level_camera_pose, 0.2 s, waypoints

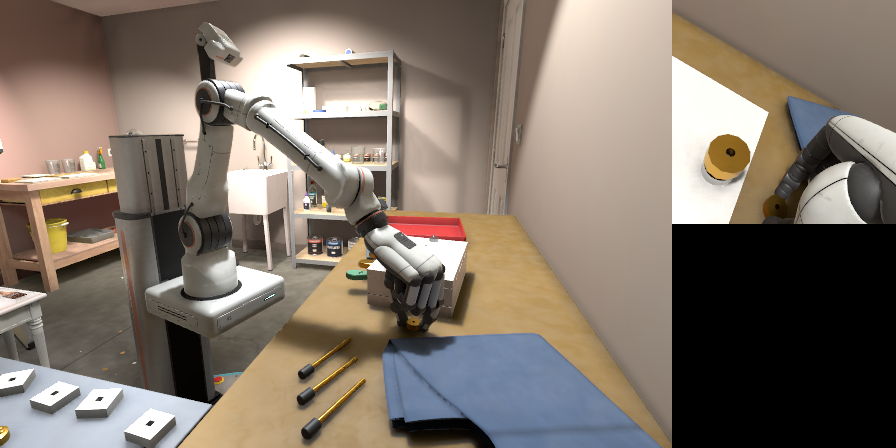R 146 363 669, 0 100 0, 83 0 -56, 10, tips 22 44 177, 22 87 179, 10 64 89, -15 61 79, -31 59 73. Base. Camera 385, 0 24 97, 100 2 0
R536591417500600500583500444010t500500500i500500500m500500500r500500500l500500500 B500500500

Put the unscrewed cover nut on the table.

R536591417500600500583500444013t500499500i500502500r501500500l501499501
